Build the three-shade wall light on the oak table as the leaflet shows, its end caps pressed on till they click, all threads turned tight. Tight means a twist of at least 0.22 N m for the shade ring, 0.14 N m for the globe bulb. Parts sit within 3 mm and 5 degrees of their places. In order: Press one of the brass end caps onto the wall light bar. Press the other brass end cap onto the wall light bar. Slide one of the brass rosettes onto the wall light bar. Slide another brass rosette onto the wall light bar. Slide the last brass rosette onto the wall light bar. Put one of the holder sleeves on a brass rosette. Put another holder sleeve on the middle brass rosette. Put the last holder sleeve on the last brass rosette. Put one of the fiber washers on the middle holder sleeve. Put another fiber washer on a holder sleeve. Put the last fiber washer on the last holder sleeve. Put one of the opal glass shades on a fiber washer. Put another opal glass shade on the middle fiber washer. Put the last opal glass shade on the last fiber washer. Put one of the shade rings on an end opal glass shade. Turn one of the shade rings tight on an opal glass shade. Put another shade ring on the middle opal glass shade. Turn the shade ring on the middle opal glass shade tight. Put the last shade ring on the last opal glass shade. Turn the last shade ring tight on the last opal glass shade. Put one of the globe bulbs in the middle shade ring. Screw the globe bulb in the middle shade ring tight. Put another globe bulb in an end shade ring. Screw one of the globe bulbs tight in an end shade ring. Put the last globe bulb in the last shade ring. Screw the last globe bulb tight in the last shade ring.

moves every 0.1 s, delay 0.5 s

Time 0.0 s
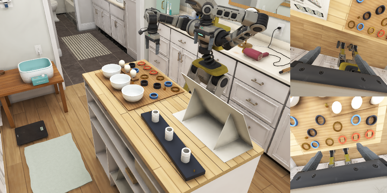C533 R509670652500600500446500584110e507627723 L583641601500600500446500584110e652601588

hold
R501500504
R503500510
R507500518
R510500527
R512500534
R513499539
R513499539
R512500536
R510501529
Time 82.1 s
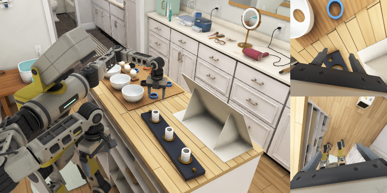C533 R457670402500600500457500410110e405630354 L514699551500600500597500477069e456649591

L504508553e496500501
L503507552
L503507549
L503506544
L503505534
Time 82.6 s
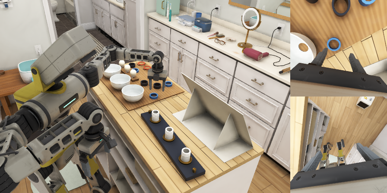C533 R457670402500600500457500410110e405630354 L516703580500600499597500477069e446650594

L502503522
L502501511
hold
hold
hold
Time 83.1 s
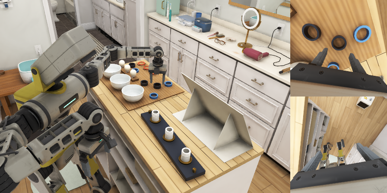C533 R457670402500600500457500410110e405630354 L518707607500600499597500477069e446649594

hold
L499510499
L499519498
L500521499
L500519500
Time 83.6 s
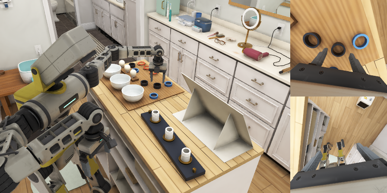C533 R457670402500600500457500410110e405630354 L518707611500600500597500477069e448649594

L500512500
hold
hold
L500499500500500500471
hold
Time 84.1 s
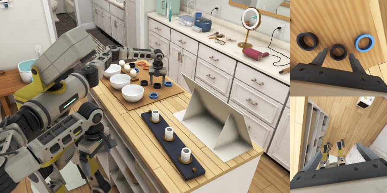C533 R457670402500600500457500410110e405630354 L518715610500600500597500477069e448649594

hold
hold
hold
hold
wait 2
L499489497e496502500
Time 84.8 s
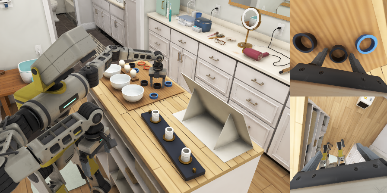C533 R457670402500600500457500410110e405630354 L518717610500600500597500477069e449649594

L498479491e492502501
L494477476e488502503
L492481460
L490486451
L491488447
L493489446
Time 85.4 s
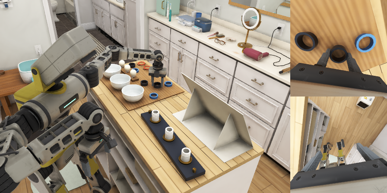C533 R457670402500600500457500410110e405630354 L518713609500600500597500477051e448649594

L494490446e504502498
L496490445e511503498
L498489445
L499489445
L501489445
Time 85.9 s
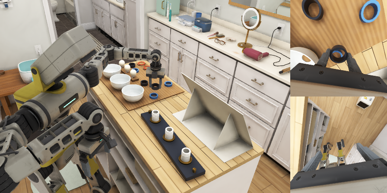C533 R457670402500600500457500410110e405630354 L514704586501600501597499477051e442649595

L503489445
L504490445
L506491446
L508492446
L510495446
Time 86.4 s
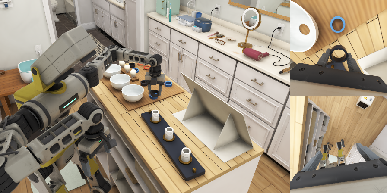C533 R457670402500600500457500410110e405630354 L512699556500600500597500477051e449649594

L511498446e540496468
L512500446e538494465
L513500446
L515500447
L516500447
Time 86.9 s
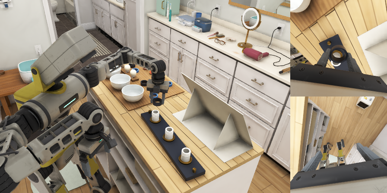C533 R457670402500600500457500410110e405630354 L515694527500600500597500477051e469648585

L517500448
L518500448
L520500448
L521499449
L522499449
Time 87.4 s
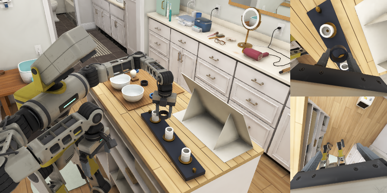C533 R457670402500600500457500410110e405630354 L522693497500600500597500477051e490646564

L523500450
L522501453
L521501458
L517503469
L512504480
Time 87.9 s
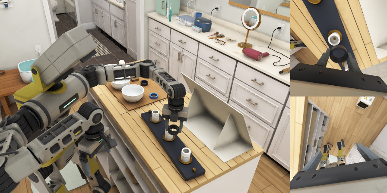C533 R457670402500600500457500410110e405630354 L533693469500600500597501477051e501646537

L506503491
hold
L501500501500500500500
hold
hold
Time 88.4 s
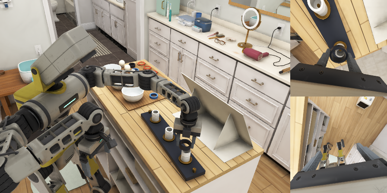C533 R457670402500600500457500410110e405630354 L543695447500600500597500477051e501645507

hold
hold
L500503499
L500507499
L500510500
L500512500
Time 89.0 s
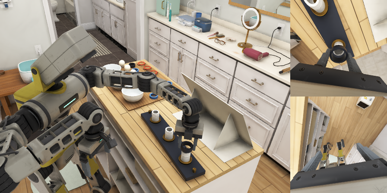C533 R457670402500600500457500410110e405630354 L544695446500600500597500477051e501645503

L500515500
L500518500
L500519500
L500518500
L500515500
L500511500
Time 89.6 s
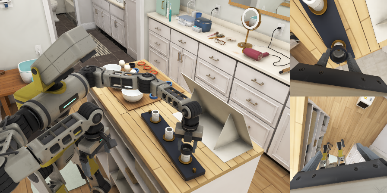C533 R457670402500600500457500410110e405630354 L544699445500600500597500477051e501647503

L500505500
hold
hold
hold
hold
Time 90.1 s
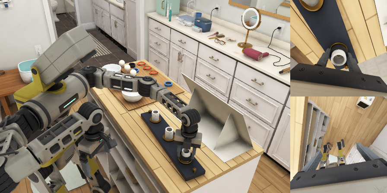C533 R457670402500600500457500410110e405630354 L544709445500600500597500477051e501652503

hold
hold
hold
L500500500500500500510
hold
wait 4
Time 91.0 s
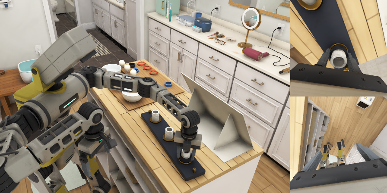C533 R457670402500600500457500410110e405630354 L544710445500600500597500477054e501653503

L500488500
L499476501
L498467504
L496467511500500500509
L491476525
L485489539
L482497548e502497559
L481500551
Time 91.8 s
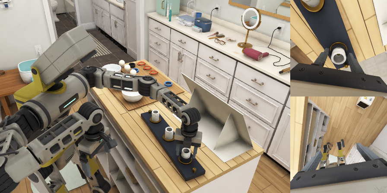C533 R457670402500600500457500410110e405630354 L543705445500600500597500477061e501650504

L480500551
L480500552
L481501552
L481501552
L481501552
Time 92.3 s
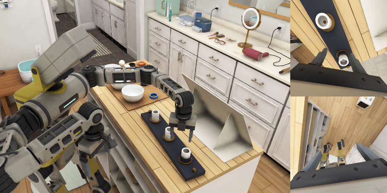C533 R457670402500600500457500410110e405630354 L538695461501600500597499477070e503645524

L481501552
L482500552
L482500552
L483501552
L483501552
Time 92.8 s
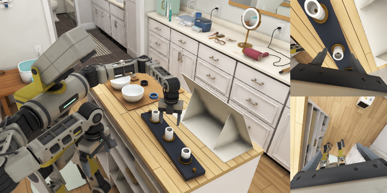C533 R457670402500600500457500410110e405630354 L527695489501600500597499477070e496646554

L484501552
L484502552
L485502552
L485502553
Re500499500 L486502553e457504515
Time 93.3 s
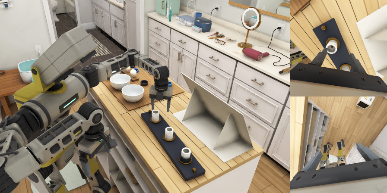C533 R457670402500600500457500410110e405630354 L517695517501600500597499477070e478648578

L487503553e460505511
L488503552e463504508
L488503553e467502505
L488502553e470502503
L489502554e474500502
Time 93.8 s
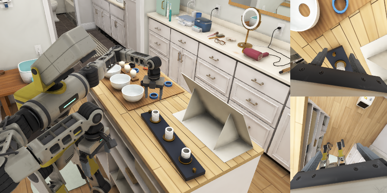C533 R457670402500600500457500410110e405630354 L509696546500600500597500477070e454649592

L490503554e479500501
Re499498500 L491505553e485502500
L493510552e491501500
L494515551e496499500
L494517548e500501500
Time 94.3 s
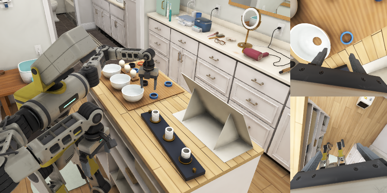C533 R457670402500600500457500410110e405630354 L502697575500600500597500477070e434651596

L496516543e503501500
L498513533e505502500
L499509522
L500504510
L500501503
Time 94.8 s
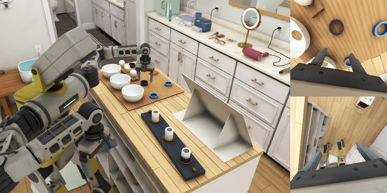C533 R457670402500600500457500410110e405630354 L498701604500600499597500477070e426651596

L500500500
hold
hold
L500509500
L500519500
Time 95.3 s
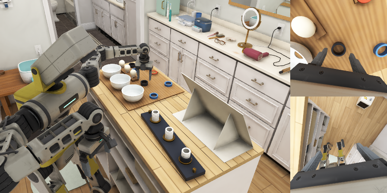C533 R457670402500600500457500410110e405630354 L496707620500600500597500477070e428652596

L500522500
L500519499
L500511499
hold
hold
L500500501500500500470
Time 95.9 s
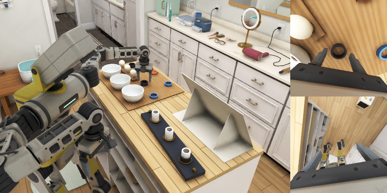C533 R457670402500600500457500410110e405630354 L496713620500600500597500477070e428652596

hold
L500500500
hold
hold
hold
L500489498
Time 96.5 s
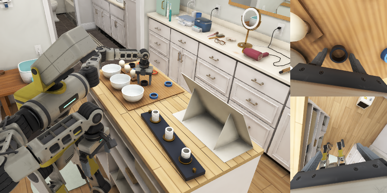C533 R457670402500600500457500410110e405630354 L496717620500600500597500477070e428652596

L501477493e497499500
L502471479e494498500
L504470466e495497500
L505472457e498498500
L507474453e502499500
L507481450
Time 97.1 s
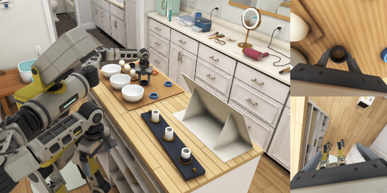C533 R457670402500600500457500410110e405630354 L496715619500600500597500477051e428652596

L508487447
L509493446
L510496446e522502499
L510498446
L510497446
